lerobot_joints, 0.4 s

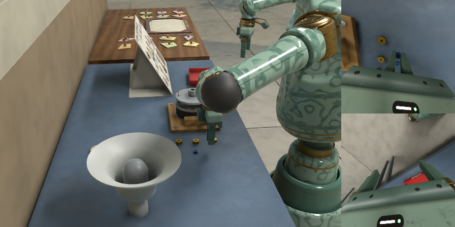R joints 39 91 -44 121 112 -93 59, 353 -433 136, 0 0 -100, 0 100 0, 110. L joints 80 58 -104 130 89 -89 129, 334 230 45, 0 0 -100, -43 90 0, 14. Torso joints 311. Base. Camera 86 1215 688, 32 -82 -47, -93 -36 -1
{"right_j1.pos": 38.9, "right_j2.pos": 90.8, "right_j3.pos": -44.2, "right_j4.pos": 120.8, "right_j5.pos": 111.7, "right_j6.pos": -93.4, "right_j7.pos": 58.6, "right_grip.pos": 100, "left_j1.pos": 79.9, "left_j2.pos": 58.0, "left_j3.pos": -104.3, "left_j4.pos": 130.1, "left_j5.pos": 88.8, "left_j6.pos": -88.5, "left_j7.pos": 128.6, "left_grip.pos": 13, "t1.pos": 311.2, "forward.pos": 0.0, "left.pos": 0.0, "turn_left.pos": 0.0}

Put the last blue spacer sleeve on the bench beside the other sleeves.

{"right_j1.pos": 38.9, "right_j2.pos": 90.8, "right_j3.pos": -44.3, "right_j4.pos": 120.8, "right_j5.pos": 111.7, "right_j6.pos": -93.3, "right_j7.pos": 58.7, "right_grip.pos": 100, "left_j1.pos": 75.8, "left_j2.pos": 56.8, "left_j3.pos": -104.8, "left_j4.pos": 126.6, "left_j5.pos": 83.4, "left_j6.pos": -85.0, "left_j7.pos": 126.7, "left_grip.pos": 0, "t1.pos": 311.2, "forward.pos": -0.1, "left.pos": 0.0, "turn_left.pos": 0.0}
